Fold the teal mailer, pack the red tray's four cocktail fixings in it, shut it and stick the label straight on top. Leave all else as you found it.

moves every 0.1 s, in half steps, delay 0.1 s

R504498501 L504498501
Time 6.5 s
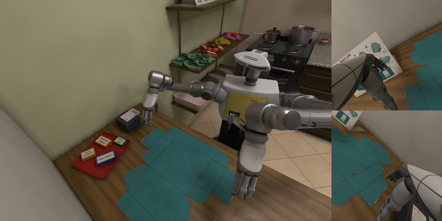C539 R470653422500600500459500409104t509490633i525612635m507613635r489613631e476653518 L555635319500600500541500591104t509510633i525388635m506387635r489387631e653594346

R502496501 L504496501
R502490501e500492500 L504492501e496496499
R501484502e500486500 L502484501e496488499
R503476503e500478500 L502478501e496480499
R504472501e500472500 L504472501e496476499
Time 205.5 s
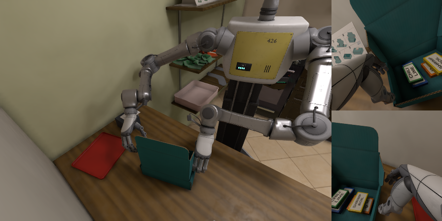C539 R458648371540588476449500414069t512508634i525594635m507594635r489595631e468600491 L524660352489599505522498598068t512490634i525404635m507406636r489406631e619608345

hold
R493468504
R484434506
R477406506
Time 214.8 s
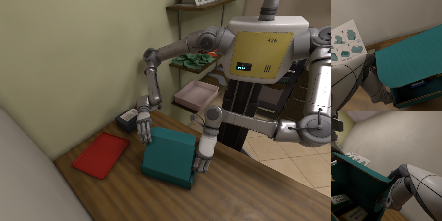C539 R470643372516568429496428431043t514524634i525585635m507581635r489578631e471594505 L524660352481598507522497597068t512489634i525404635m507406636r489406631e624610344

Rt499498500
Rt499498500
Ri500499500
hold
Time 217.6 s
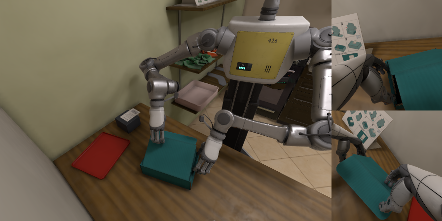C539 R488641377501600503487503401055t513514634i524587635m506585635r489588631e471606487 L525660352464592514524494597069t512491634i527405635m507406636r489406631e634615343

R529514515435500508500m500501500
R515518513435500508500i501500500m500501500
R503522505441500508500m500502500
R495526496450500508500t500501500
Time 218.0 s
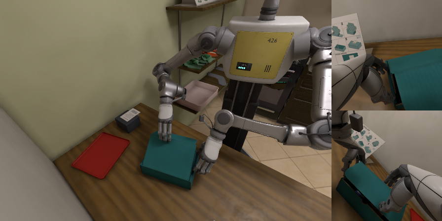C539 R493643377496592460488460409056t513514634i525587635m507586635r489588631e493625507 L525660352464592514524494597069t512490634i527404635m507406636r489406631e634615343

R490528485467500507500
R488528478
R487528473500500500500i499500500
R490528476511500497500
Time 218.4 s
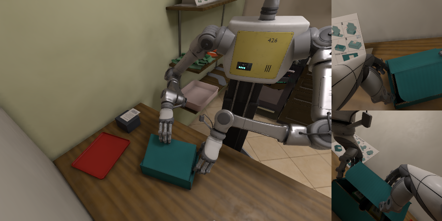C539 R492647374493582444490443418057t513514634i525587635m507587635r489588631e503632507 L525660352464592514524494597069t512490634i527404635m507406636r489406631e634615344

R494530486513500498500
R499532498511500499500
R502534507513500500500
R502530507517500499500
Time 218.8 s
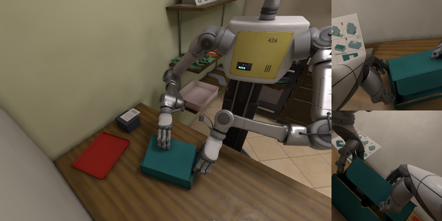C539 R491654372494587451489450414059t512513634i524589635m507587635r489588631e500632505 L525660352464592514524494597069t512491634i527404635m507406636r489406631e634615344

R501520504515500498500i500497500
Rt501504500
hold
Ri501497500m499499501
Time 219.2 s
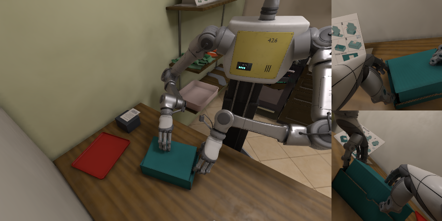C539 R492656373494590458489457410059t512514634i525589635m507588635r489588631e497630504 L525660352464592514524494597069t512490634i527404635m507406636r489406631e634615344

Rt500501499i501499500m499500501r500502500
R500502500509502498500t500498499i500502500m499504500r500505500 L513514498506502495500
R501500502520502497500t500497499i500503500m500504500 L532494491507504498500
R503500505526502497500t499496500 L552470480t500501500i498503501e553480470
R506502508526502497500i500501500 L566444474i499501500e561468462
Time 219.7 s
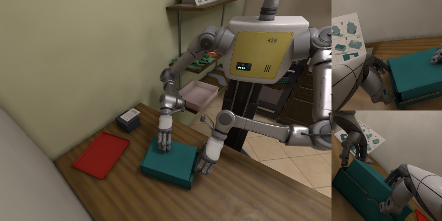C539 R491657374495594465488465407065t512512633i525592635m506593635r489592631e492627501 L529660351465592516525492596069t512491634i525406636m507406636r489406631e640614341

R509508511524502497500 L565444478e556468467
R508516509524500497500m501498500 L553456484502502501500t500501500
R507524506520498497500m501496499 L532472491
R503524503516500496500m501495499 L516488494
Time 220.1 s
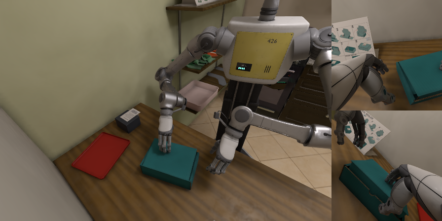C539 R492659376497598481486481403068t512509633i525593635m506595636r489593631e486624496 L540650346464592518526491596069t512492634i524407636m507406636r489406631e650609336

R503520503511500497500 L505496497
R501512502m500496500
R503508503
Rm499496501
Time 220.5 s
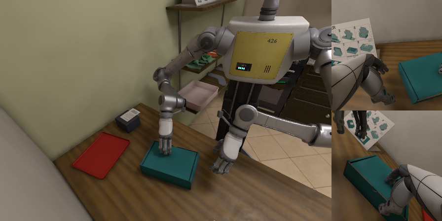C539 R492662376498599487486487402067t512509633i525592635m507593634r489593631e485623495 L541649346464592518526491596069t512492634i524407636m507406636r489406631e650609335

Rm499495501
Ri499499500 L502500501
R501508502504500499500i500499500m500494501
hold
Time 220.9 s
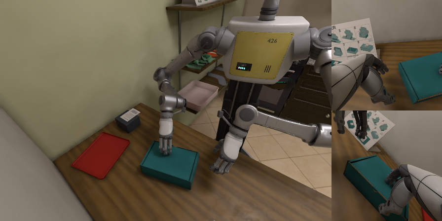C539 R492662376498599486487486402067t512509633i525592635m506593635r489593631e485623495 L541649346464592518526491596069t512492634i524407636m507406636r489406631e650609335

R501508502
L503500503
Rm500494501
hold
Rm500494501
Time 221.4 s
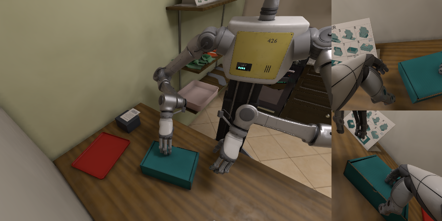C539 R492662376498599486487486402067t512509633i525592635m507593635r489593631e485623495 L541649346464592518526491596069t512492634i524407636m507406636r489406631e651609335

Rm500493501
R501502502 L502492501
R499482502m499493501 L504474499
R496458501 L506454500
R483430495m500499500 L511446499e499470483
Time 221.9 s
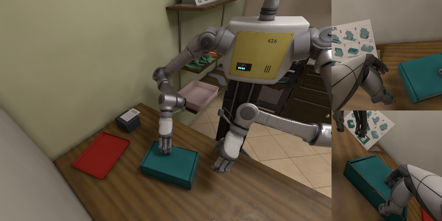C539 R492659376498599488486488402063t512509633i525592635m506586636r489593631e483621494 L541645346464592518526491596069t512492634i524407636m507406636r489406631e651607334

R472414490m500505499 L513452498
R460406486 L513466498
R453402482 L509482498
R447402480
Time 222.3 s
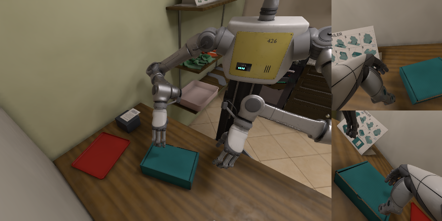C539 R484641373498599488486488402066t512509633i525592635m506591635r489593631e473609490 L543637345464592518526491596069t512492634i524407636m507406636r489406631e651603332

R445402482m500501500
R445400482 L504498501
R449404483
R456414485
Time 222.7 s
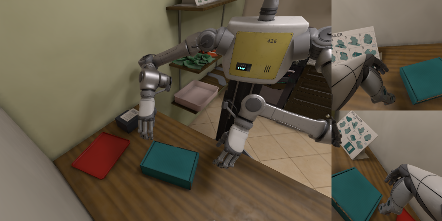C539 R472621369498599488487488402066t512509633i525592635m506592635r489593631e464593486 L543637345464592518526491596069t512492634i524407636m507406636r489406631e652603332

R466430488
R481458494
hold
hold
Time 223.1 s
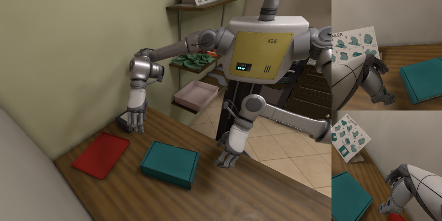C539 R467612367499599488486488402066t512509633i525592635m506592635r489593631e462586484 L543637345464592518526491596069t512492634i524407636m507406636r489406631e652603332

hold
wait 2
R506498502
hold
hold
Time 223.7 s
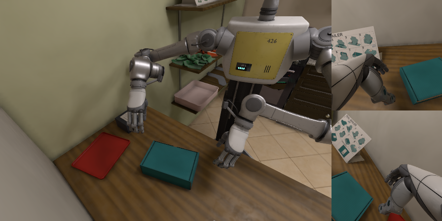C539 R467612367498599488486488402066t512509633i525592635m506592635r489593631e462586484 L543637345464592518526491596069t512492634i524407636m507406636r489406631e652603332

hold
B500502498
B498512486
B495527469
B494540455
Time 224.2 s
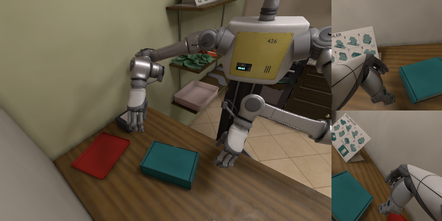C539 R467613372498599488482488402066t512509633i525592635m506592635r489593631e467586489 L542638347466592520530491595069t512492634i524407636m507406636r489406631e651603329

B494544453
B494536461
B496521477
hold
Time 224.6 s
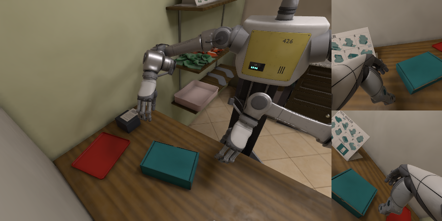C539 R476611384496599489472488405066t512509633i525592635m506592635r489593631e486587501 L548637351467591524540491591069t512492634i524407636m507406636r489406631e651603322

hold
hold
hold
hold
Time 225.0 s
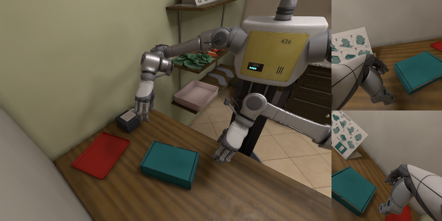C539 R472613385497599488472488405066t512509633i525592635m506592635r489593631e485587501 L544638351468592523540491591069t512492634i524407636m507406636r489406631e650603322

hold
hold
R498500501
hold
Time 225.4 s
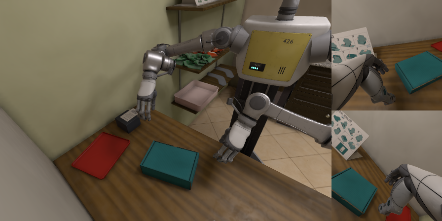C539 R474612385497599489472488405066t512509633i525592635m506592635r489593631e485587501 L546637351468592523540491591069t512492634i524407636m507406636r489406631e651603322

hold
hold
R510502501498496499500
R516516503497490497500
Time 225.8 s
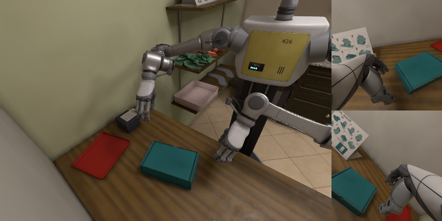C539 R474612385497599488473488405066t512509633i525592635m506592635r489593631e485587501 L546637351468592523540491591069t512492634i524407636m507406636r489406631e651603322

R522534504492484491500e511512520
R529548509487480488500e516514530
R536556513479476485500e523518540
R539560518474476484500e530520553
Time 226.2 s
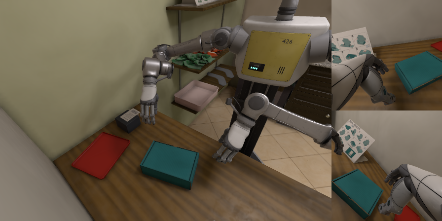C539 R479621386507598480485481403066t512509633i525592635m506592635r489593631e489589507 L545637351468592523540491591069t512492634i524407636m507406636r489406631e650603322

R534558525465480483500e537520559
R523554534458488487500e543516567
R507550546452500492500e548512571
R487546557453514496500e549504573
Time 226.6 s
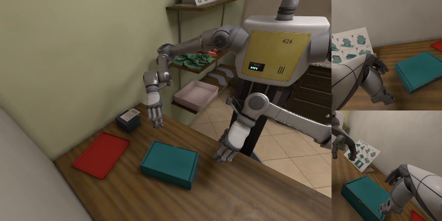C539 R484633391518587454491455411066t512509633i525592635m506592635r489593631e498592521 L546637351468592523540491591069t512492634i524407636m507406636r489406631e651603322

R466542571456530501500e552496572
R448540589462542509500e554490570
R435542606470550516500e553486566
R429544619482556520500e549484559
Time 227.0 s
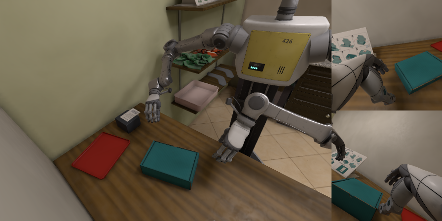C539 R474641407498571430474432432066t512509633i525592635m506592635r489593631e509590536 L546637351468592523540491591069t512492634i524407636m507406636r489406631e651603322

R431540628492556521500e543478550
R438536625501552519500e537476542
R449530614505546518500e530476534
R464524594506538514500e520482523
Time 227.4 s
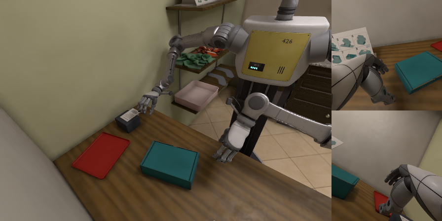C539 R459648433463567435461426446066t512509633i525592635m506592635r489593631e518586546 L546637351468592523540491591069t512492634i524407636m507406636r489406631e651603322

R481514565505526510500
R493506531505512506500
hold
hold
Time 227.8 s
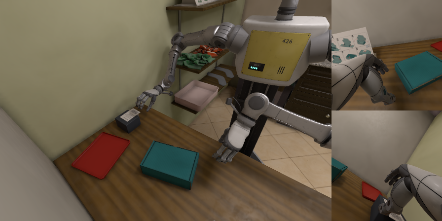C539 R455651442453567442458426448066t512509633i525592635m506592635r489593631e520584549 L546637351468592523540491591069t512492634i524407636m507406636r489406631e651603322

hold
hold
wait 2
R504496501
hold
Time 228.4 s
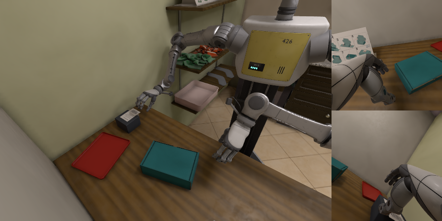C539 R455650442453567442458426448066t512509633i525592635m506592635r489593631e519584548 L546637351468592523540491591069t512492634i524407636m507406636r489406631e651603322

R502496499
R502496499
hold
R496496505501500498500t500503500i500498500m500498500r500498500
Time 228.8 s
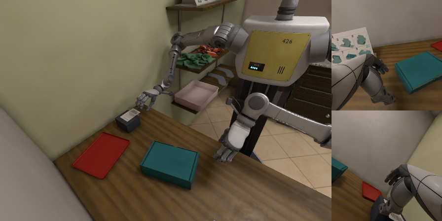C539 R455650441453567442458426448066t512509633i525592635m506592635r489593631e519583548 L545637351468592523540491591069t512492634i524407636m507406636r489406631e651603322

R467486521508502494500t501507500i500494500m500495500r500495500
R432474538514502488500t501509500i500491500m500492500r500492500
R413466547519502485500t502510500i500490500m500490500r500490500
R415468546517502484500t502510501i500490500m500489500r500489500
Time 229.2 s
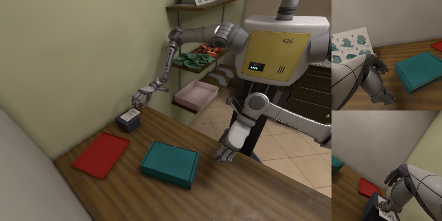C539 R444647448458575449452434443048t513519634i525582635m506584635r489584631e513570546 L545637351468592523540491591069t512492634i524407636m507406636r489406631e651603322

R448478528511500491500t501508501i500495500m500495500r500495500
R482490511505500497500t500502500i500495500m500496500r500495500
Rt500502500m500497500
R504496501t500505499i499497500m500498500
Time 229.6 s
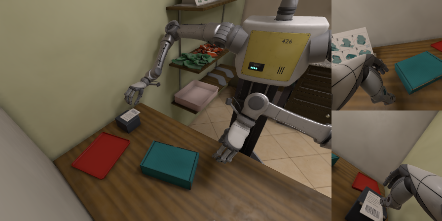C539 R437645452461579452449439439034t514525634i525575635m506576635r489576631e510564544 L546637351468592523540491591069t512492634i524407636m507406636r489406631e651603322

R505500506497502503500t500501500i500499500r500499500
R509518519485500514500t500503500i500498500m500499500e548588529
R516540532472500525500t500499500i500501500e581654535
R523558536464500529500t500499500i500501500e577662515
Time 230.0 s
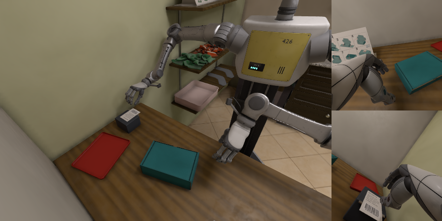C539 R437648455455571446455429446029t515528634i525573635m506575635r489575631e519579549 L545637351468592524540491591069t512492634i524407636m507406636r489406631e651603322

R525562528465498527500
R521558515475498520500
R513550504
R506536502497500503500
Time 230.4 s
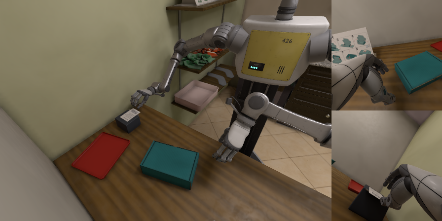C539 R440659458447554435466416459031t515527634i525574635m506574635r489575631e525598546 L545637351468592523540491591069t512492634i524407636m507406636r489406631e651603322

R502524501
R497512495
R493504488
R488500484500500500500
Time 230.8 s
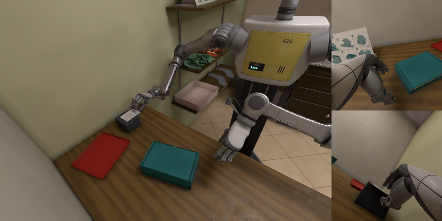C539 R439663457446553434466415459031t515527634i525574635m506574635r489575631e524601544 L546637351468592523540491591069t512492634i524407636m507406636r489406631e651603322

R488498484
R493496489
hold
hold
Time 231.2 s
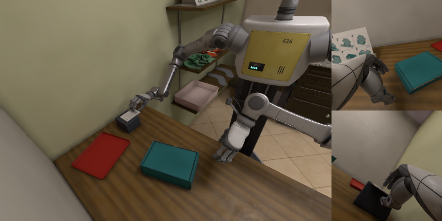C539 R437663455447553434466415459031t515527634i525574635m506574635r489575631e523602542 L545637351468592523540491591069t512492634i524407636m507406636r489406631e651603322

hold
Rt500501500i500499500m500499500r500498500
R502494499t501504500i500495500m500495500r500495500
Rr500495500
R504492501t501504500i500495500m500495500r500495500
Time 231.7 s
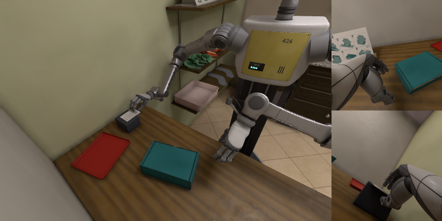C539 R437663455446553434466415459026t515529634i525571635m506571635r489572631e523602542 L545637351468592523540491591069t512492634i524407636m507406636r489406631e651603322

Rt501503500i500495500m500495500r500495500
Rt500503500i500495500m500495500r500495500
Rt500503500i500495500m501495500r500495500
R502496501t501503500i500495500m501495500r500495500
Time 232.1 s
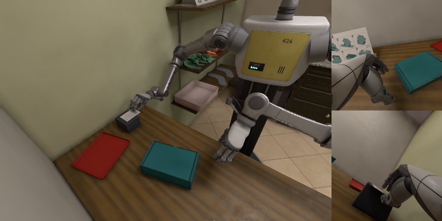C539 R437662455446553434466415459016t516533634i525565635m506565635r489565631e523602543 L546637351468592523540491591069t512492634i524407636m507406636r489406631e651603322

R502494501t501504500i500495500m500495500r500495500
R502490499t501504500i500495500m500495500r500495500
R501484498t501504500i500494500m500495500r500495500
R499476496t501504501i500495500m500495500r500495500
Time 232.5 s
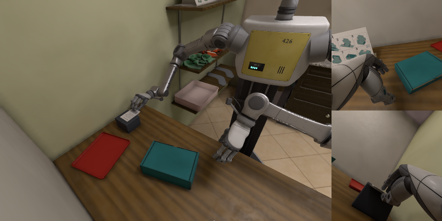C539 R437661455446553434466415459005t516538634i525559636m507559635r489559632e523601543 L545637351468592523540491591069t512492634i524407636m507406636r489406631e651603322

R497470495r500497500
R498466493t501505500e491484503
R496462493t500503499i500498499r500499500
R495454490t502516494i498491496m500495497r500495500
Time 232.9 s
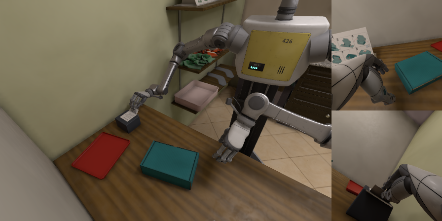C539 R436656453446553434466415459000t517541635i525555636m507555636r489555632e522598545 L545637351468592523540491591069t512492634i524407636m507406636r489406631e651603322

R493446488t503528487i496484493m499491495r500496500
R490440485t504536482i495480491m499489494
R490436485t504534483e490472505
R490436485t504534483i495480490m499488494e488470505
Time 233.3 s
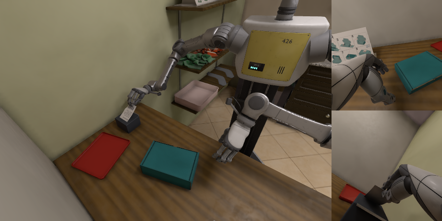C539 R434645451447553435466415459000t517543634i525554635m507555635r489551632e521593546 L546637351468592523540491591069t512492634i524407636m507406636r489406631e651603322

R490440485t504533483
R491448487t504533483
R497466491t504534483i496480490
Rt504534483
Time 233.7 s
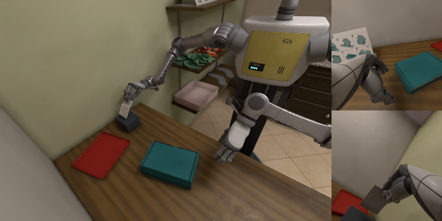C539 R431634448447553435466415459000t517543634i524554635m509554635r489551632e520588547 L545637351468592523540491591069t512492634i524407636m507406636r489406631e651603322

Rt504534483m496488493
Rt504534482i495481490
Rt504534483
Rt504533483
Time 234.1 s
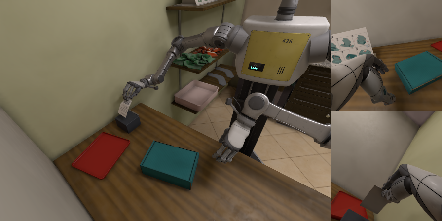C539 R431633447446553434466415459000t517544634i525554635m504555635r489551632e520588547 L545637351468592523540491591069t512492634i524407636m507406636r489406631e651603322

R512496487499498502500t503533483 L494500498496510499500t500498500i501503500m500504500r500504500
R530496463499496502500t503533483 L478502496492526498500t501494500i501507500m500507500r500507500
R548496437500494500500t503533483e499524489 L461504492487542496500t501491500i500509500m500510500r500510500
R559496420498492499500t503533483e492526483 L450506491483554495500t502490500i500510500m500510500r500510500
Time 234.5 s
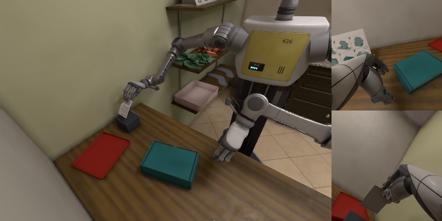C539 R435633443447553433467415459000t517544634i526553635m503555635r489551632e521592546 L542638351472593524550493586060t512488634i525412636m507412636r489411631e649600321

R564496413498490499500t503533483 L446506492480560496500t502490500m500506500r500506500
R566496411500488500500t503533483 L444506492480560496500t501492500i500505500m500506500r500505500
R566496411500488500500t502533483 L444506492480560496500t500497500i500504500r500504500e456444493
R566494411499488502500t502533483 L446506492480560496500t500501500i500501500m500501500
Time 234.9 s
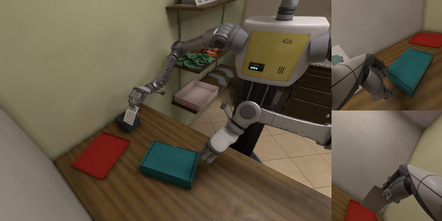C539 R447633425452552430470415457000t517544634i526553635m503555635r489551632e517596542 L531640349485597520580501559040t514477634i525421636m507421636r489420631e641589319

R567496409498490501500t502533483 L446506492480562496500t500495499i500505499m500503499
R569496410498490499500t502533483 L445506494478562496500t500499500i500501500m500501500
R566496411500488500500t502533483 L445506494481560494500t500498500i500502500m500502500
R566494413500488500500t501533483i494480490 L450506493483556495500t500501500i500499500m500499500
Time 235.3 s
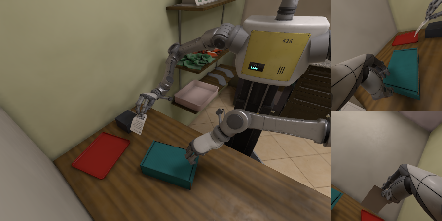C539 R461633406456551426473414456000t517544634i526553635m503555635r489551632e510599533 L520642347496599509598502520035t514475634i525424635m507424635r489422631e630577320

R566494411500488500500t501533483m502487492 L460504494484546497500
R566496411500490500500t501533484 L474500496488532498500i500499500e457464518
R566494411500488500500t501532484 L486498498494518500500e473478513
R566494411498488499500t501532484m501487493 Le483488508
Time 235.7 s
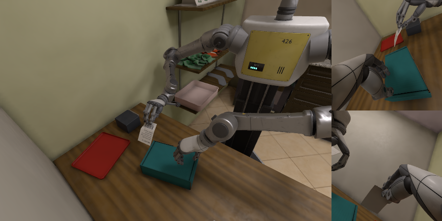C539 R474633387461551423477414455000t517544634i525554635m505555635r489551632e503604520 L512643345500600501600500490036t514476634i525423635m507423635r489422631e621569323

R566496413498488499500t501532484
R562500416500490500500t500532484
R552508430500492500500t500532484 L503498503
R538518451500494500500t500532484
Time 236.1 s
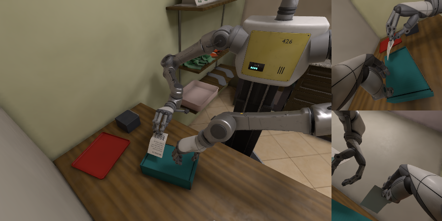C539 R486633369466550420480414454000t517544634i525554635m505555635r489551632e499611506 L512643345500600500599500489036t514476634i525423635m507423635r489422631e620568323

R523528471t500532484e517542472
R512532489t500532484e523538486
R506528500500498500500t500532484
Rt500532484
